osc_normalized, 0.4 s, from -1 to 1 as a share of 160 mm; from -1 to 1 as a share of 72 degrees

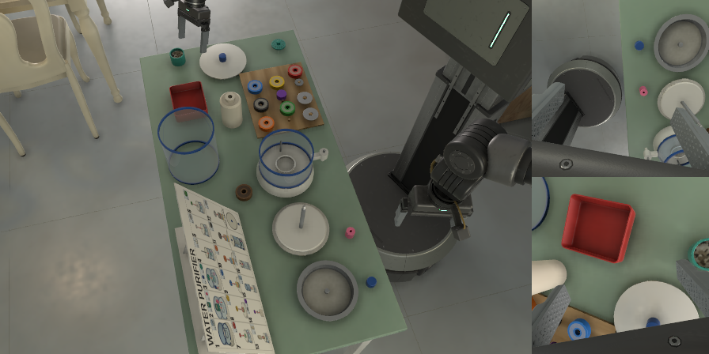R 460 -677 897, 35 22 -91, 7 -98 -20, 110. L 441 250 1092, 0 0 -100, 75 -66 0, 110. Camera 987 385 2077, -30 -39 -87, -79 61 0

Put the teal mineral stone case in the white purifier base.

[0.056, -0.389, 0.128, -0.091, 0.023, -0.106, -1.00, 0.000, 0.000, 0.000, 0.000, 0.000, 0.000, -1.00]
